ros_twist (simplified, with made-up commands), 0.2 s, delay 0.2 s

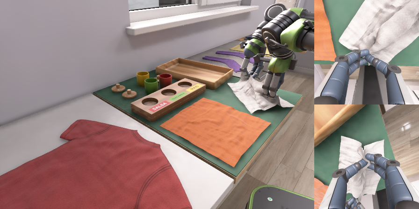R 363 -212 842, 0 -1 -100, -63 -77 1, 0, tips 0 -6 142, 12 6 144, -12 5 144. L 274 -64 842, 0 1 -100, -37 -93 -1, 0, tips 0 5 142, 12 -3 144, -12 -4 144. Base. Camera 322 671 1173, 42 -76 -50, -88 -47 -3

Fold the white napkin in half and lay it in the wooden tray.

right_twist: {linear: {x: 0.028, y: -0.001, z: 0.163}, angular: {x: 0.00, y: 0.00, z: 0.04}}
right_gripper: {position: 0.000}
right_thumb: {thumb_x: 0.000, thumb_y: 0.000, thumb_z: 0.000}
right_index: {index_x: 0.000, index_y: 0.000, index_z: 0.000}
right_middle: {middle_x: 0.000, middle_y: 0.000, middle_z: 0.000}
left_twist: {linear: {x: 0.020, y: -0.006, z: 0.160}, angular: {x: -0.03, y: -0.04, z: 0.00}}
left_gripper: {position: 0.000}
left_thumb: {thumb_x: 0.000, thumb_y: 0.000, thumb_z: 0.000}
left_index: {index_x: 0.000, index_y: 0.000, index_z: 0.000}
left_middle: {middle_x: 0.000, middle_y: 0.000, middle_z: 0.000}
cmd_vel: {linear: {x: 0.000, y: 0.000}, angular: {z: 0.00}}
